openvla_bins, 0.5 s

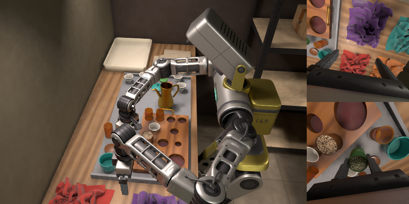R -118 167 1292, 0 76 65, -59 52 -62, 50. L -88 261 947, 0 76 65, -10 64 -76, 110. Base. Camera 1063, 0 -76 -65

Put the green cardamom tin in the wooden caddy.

194 89 103 128 128 128 94 128 128 128 128 128 128 255 128 128 128
